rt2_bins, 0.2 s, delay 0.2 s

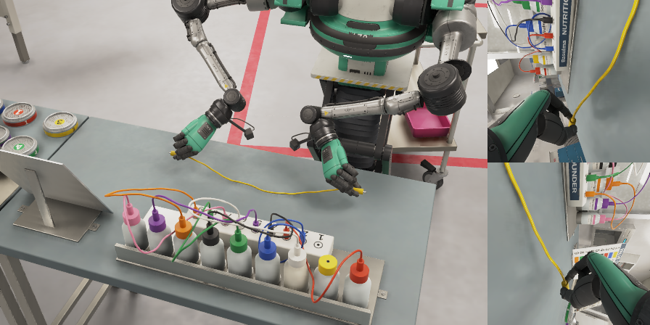R 404 -436 58, 3 -77 -64, 100 4 0, 3, tips 15 33 124, 16 58 125, 7 44 66, -10 41 59, -22 41 53. L 407 66 58, -1 76 -64, -100 -1 0, 3, tips 15 -33 124, 16 -58 126, 6 -44 65, -10 -41 58, -21 -41 53. Base. Camera 1526 182 1072, -72 -27 -64, -33 94 -3

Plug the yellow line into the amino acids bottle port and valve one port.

0 136 140 136 142 123 121 255 128 128 128 128 128 128 128 128 128 128 128 128 128 128 128 131 131 134 115 123 133 255 128 128 128 128 128 128 128 128 128 128 128 128 128 128 128 128 128 128
